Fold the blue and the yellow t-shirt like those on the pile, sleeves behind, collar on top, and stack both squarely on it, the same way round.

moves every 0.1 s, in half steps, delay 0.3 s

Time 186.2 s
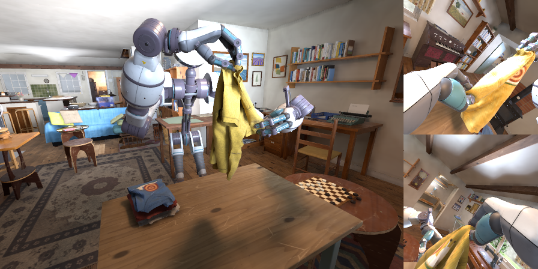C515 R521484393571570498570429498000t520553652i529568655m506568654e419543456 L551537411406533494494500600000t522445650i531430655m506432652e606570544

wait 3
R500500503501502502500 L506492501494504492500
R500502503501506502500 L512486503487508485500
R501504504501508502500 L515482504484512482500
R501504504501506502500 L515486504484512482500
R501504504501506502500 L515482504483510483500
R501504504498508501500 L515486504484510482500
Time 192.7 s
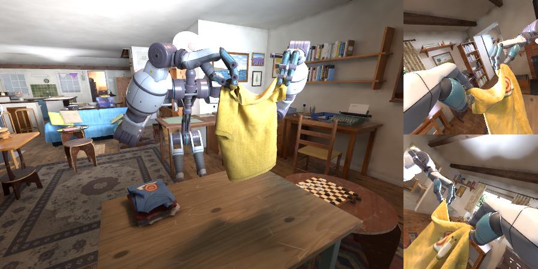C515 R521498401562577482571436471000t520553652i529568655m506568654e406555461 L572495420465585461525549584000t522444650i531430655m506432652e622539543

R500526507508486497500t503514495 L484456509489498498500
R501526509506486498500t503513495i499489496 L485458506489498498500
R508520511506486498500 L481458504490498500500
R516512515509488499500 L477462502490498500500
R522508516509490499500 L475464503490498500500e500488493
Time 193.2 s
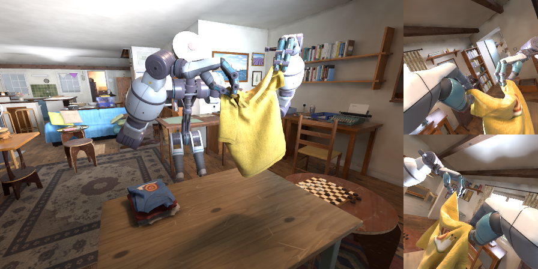C515 R522506404565576497573436477000t520553652i530568655m506567654e408560464 L568482422468581451523557579000t522444650i531430655m506432652e622536542

R522508516507490500500 L474466504490498500500
R520510518506488498500 L474464504490496500500
R520508518508488497500 L474462504490496500500
R521510515508490497500 L475464503489498498500
R521510515507490500500 L474466502489498498500
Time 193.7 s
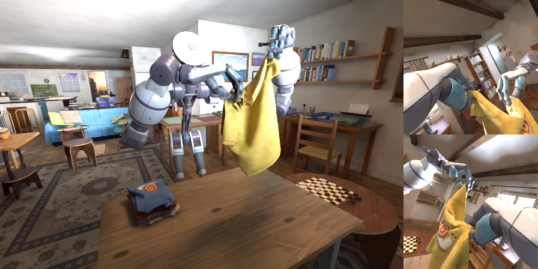C515 R527508409566574509575436481000t520552652i530568655m506567654e413562464 L562472422469577443522564574000t521444650i531430655m506432652e621533539

R522510516507490500500 L474464502490496500500
R520508518506490498500 L475466503490496500500
L485478503
R502502503502498499500
hold
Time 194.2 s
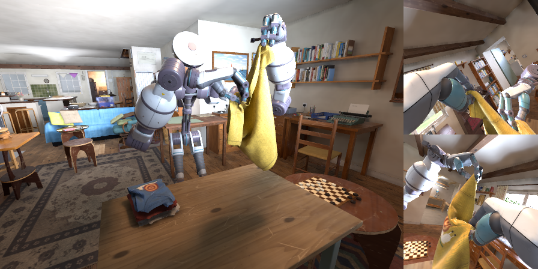C515 R532511413566572521575436484000t520552652i530568655m506567654e418563464 L555462423472571436520570569000t521444650i531430655m506432652e619530535

hold
hold
hold
R502500499
hold
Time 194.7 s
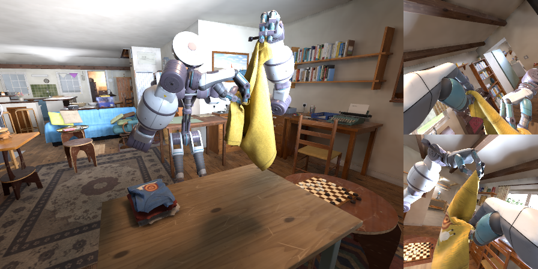C515 R533511414566572522575436484000t520552652i530568655m506567654e419564464 L555462423472571435520570568000t521444650i531430655m506432652e619530534

hold
hold
R499500498
hold
hold
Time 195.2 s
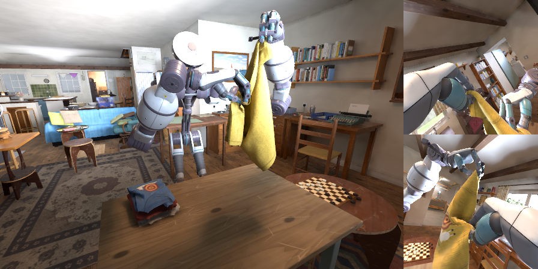C515 R533511414566572522575436484000t520552652i530568655m506567654e419564464 L555462423472571435520570568000t521444650i531430655m506432652e619530534

hold
hold
hold
Rt502509497i499492497m500497499
Rt502501499i500498498m500501499
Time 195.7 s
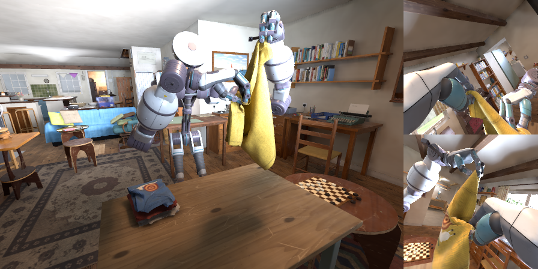C515 R533511413566572522575436484000t520552652i530568655m506567654e419564464 L555462423472571435520570568000t521444650i531430655m506432652e619530534

Rt501494501i500502500m500503500
Rt501493501i500503500m500504500
Rt501493502
Rt501496501i500502500
Rt500496500i500503500m500503500
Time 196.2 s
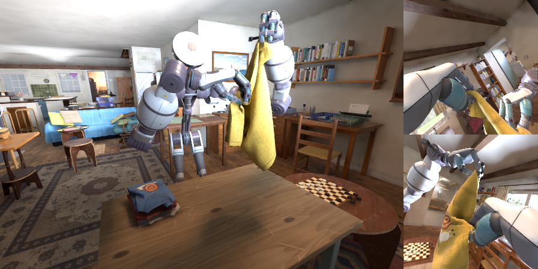C515 R533511413566572522575436484001t521548653i530569655m506570654e419564464 L555462423472571435520570568000t521444650i531430655m506432652e619530534

hold
R498500501
Ri500501500
Rt500497500i500503500m500503500
Ri500503500
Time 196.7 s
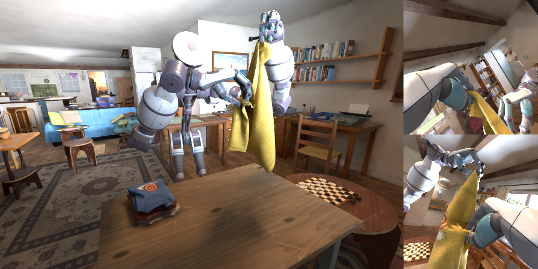C515 R533511414566572522575436484011t521542653i530573655m506574654e419564464 L555462423472571435520570568000t521444650i531430655m506432652e619530534

hold
hold
R499500498t501497500i500503500m500503500
hold
hold
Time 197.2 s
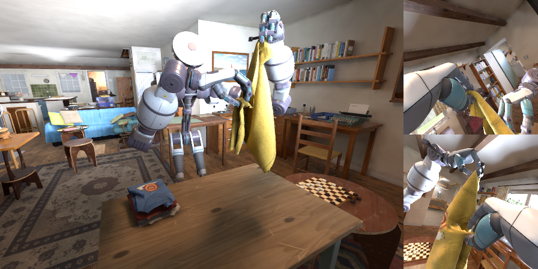C515 R533511414566572522575436484017t521539653i530576655m506577654e419564464 L555462423472571435520570568000t521444650i531430655m506432652e619530534

hold
Rt500497500i500503500m500503500
Ri500503500
hold
hold
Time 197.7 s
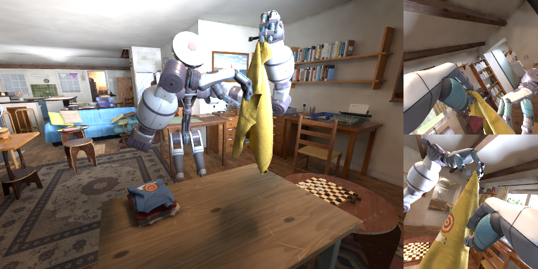C515 R532511413566572522575436484023t522536653i530579655m506580654e419564464 L555462423472571435520570568000t521444650i531430655m506432652e619530534

Rt500497500i500503500m500503500
R498500501i500503500
hold
hold
Rt500497500i500503500m500503500
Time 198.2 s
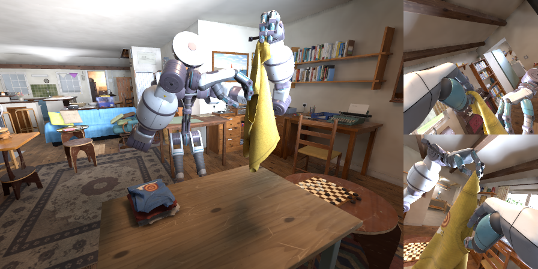C515 R532511413566572522575436484031t521532653i530584655m506584654e419564464 L555462423472571435520570568000t521444650i531430655m506432652e619530534

R499500498
hold
hold
Rt500496500i500503500m500503500
hold
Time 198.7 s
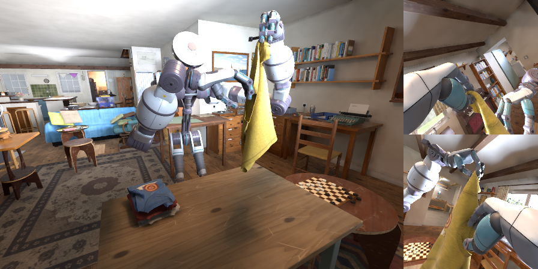C515 R532511413566572522575436484038t521529653i530587655m505587654e419564464 L555462423472571435520570568000t521444650i531430655m506432652e619530534

Rt500497500
Rt500499500
Rt500497500i500503500m500503500
hold
hold
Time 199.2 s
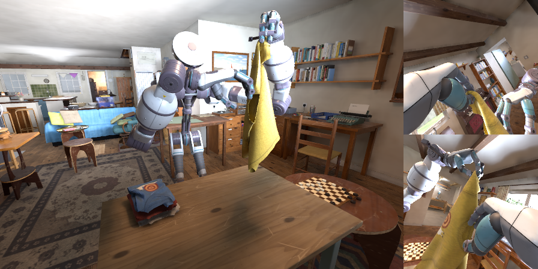C515 R532511413566572522575436484044t521526653i530590655m505590654e419564464 L555462423472571435520570568000t521444650i531430655m506432652e619530534

hold
R497500500t500497500i500503500m500503500
hold
hold
hold
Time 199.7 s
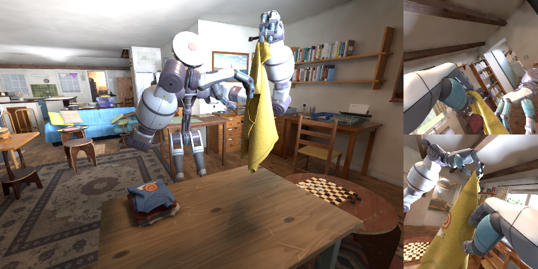C515 R532511413566572522575436484050t521523653i530593655m505593654e418564464 L555462423472571435520570568000t521444650i531430655m506432652e619530534

hold
R498500501t501499500i500501500m500501500
R482500499t501498500i500502500m500502500
R460500497t500499500i500501500m500501500
R448500496t500498500i500502500m500502500e462500505
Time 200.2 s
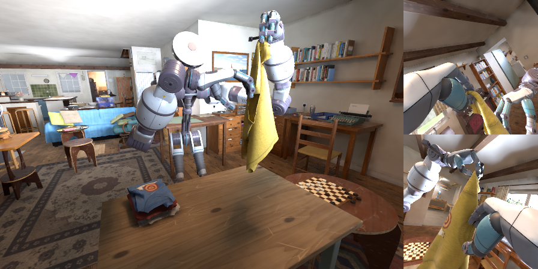C515 R532511413566572522575436484055t521520653i530596655m505596654e418564464 L555462423472571435520570568000t521444650i531430655m506432652e619530534

R445500496
R446498494t500497500i500502500m500502500
R452502495t500498500
R465510496510504497500
R476520498520510493500i500501500
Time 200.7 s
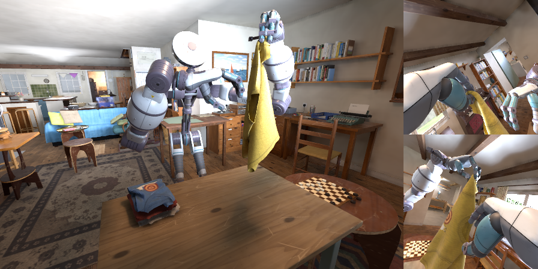C515 R519511412566572521575436484060t521518653i530598655m505598654e409564466 L554462423472571435520570568000t521444650i531430655m506432652e619530535

R484526499524514492500t500499500m501501500
R487526499524516492500
R486524498526516491500
R484526499526516491500i500501500
R486526501524516492500
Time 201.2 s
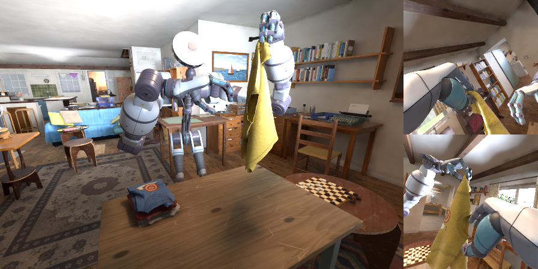C515 R513516412572565526569436467062t521517653i530599655m506600654e403572471 L555462423472571435520570568000t521444650i531430655m506432652e619530535

R486526501523516491500
R486526501523514491500
R486528501526514491500t500499500m500501500
R487526499526516491500
R486526501523516491500
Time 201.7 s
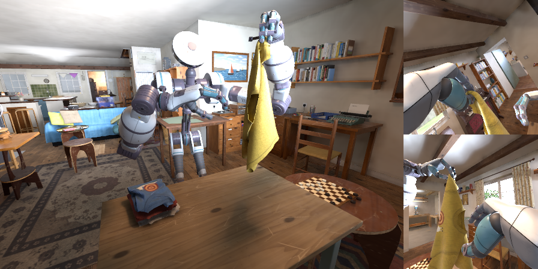C515 R509522411581552528558441444063t521516653i530600655m506600654e398582480 L555462423472571435520570568000t521444650i531430655m506432652e619530535

R486526501523516491500
R486526501524514492500t500499500i500501500
R486526501524514492500
R487526502526516491500
R487528502526516491500
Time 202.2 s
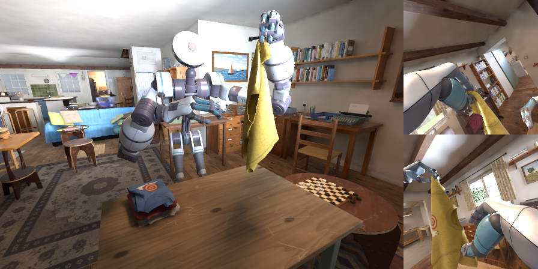C515 R505529411588539527544453424064t521515653i530600655m506601654e392590489 L555462423472571435520570568000t521444650i531430655m506432652e619530535

R487526502524516492500m500501500
R487526502523516491500
R487526502523516491500
R487526502524514492500
R488524501524514492500t500499500i500501500
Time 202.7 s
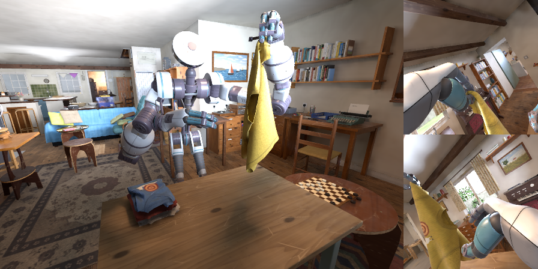C515 R502535411594526521529469409066t521515653i530601655m506601654e389597499 L555462423472571435520570568000t521444650i531430655m506432652e619530535

R488524501526516491500
R487524502526516491500
R487526502524516492500
R487526502523514494500
R491514501514510495500
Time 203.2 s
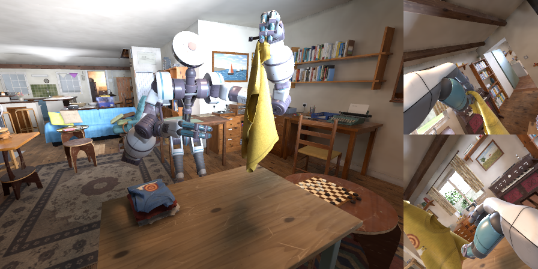C515 R498541411598514512513490401067t521514653i530601655m506602654e389604509 L555462423472571435520570568000t521444650i531430655m506432652e619530535

hold
R502500499
hold
hold
hold
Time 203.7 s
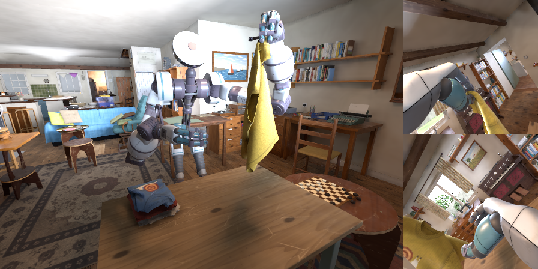C515 R497544411599510506506500400067t521514653i530602655m506602654e391607514 L555462423472571435520570568000t521444650i531430655m506432652e619530535

hold
R506508501502492496500t500501500 L498500501500508500500
R512514499503484493500t500502500i500498500m500499500 L498500504500518500500
R515516497503480493500t501504500 L498500504500522500500
R515514497503480493500t500501500 L496498505500522500500
R514516499504480492500t500503500i499498500m500499500 L495498504500520500500
R514516499504482492500t501509499i499494499m500496499 L495500506500520500500
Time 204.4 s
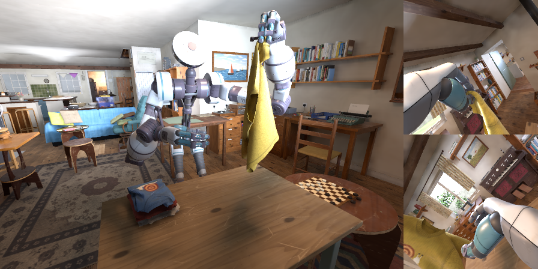C515 R498546411599507513513501401065t521515653i530601655m506601654e390606512 L554462423467571438526570566000t522444650i531430655m506432652e619530535

R514516499503482493500t500501500i500498500m500497500 L496500505501522502500
R516516498503480493500t500505500i500496500 L496498505501522502500
R515516497503480493500t499498501i500501501m500499501 L497500502500522500500
R515516497503482493500t499500500i500499500 L497500502500520500500
R516516498503482493500t500501500i500499500 L495500504500520500500
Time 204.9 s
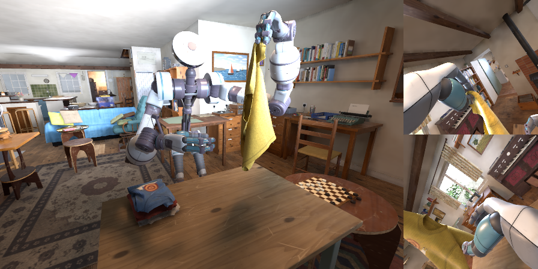C515 R502549412596501529529502404055t522522653i530596654m506598654e393605509 L552462425457571444537570561000t521444650i531430655m506432652e617531533

R514516499504482495500t500501500i500498500m500498500 L495498506501522502500
R514516499504480495500t500502500m500499500 L496498505501522502500
R516514498503480493500t500506499i500496499m500497499 L497500502500520500500
R518516497503482493500t500501500i500499500m500497500 L497500502500520500500
R516516498503482493500t500504500i500496500m500498500 L495500504500522500500
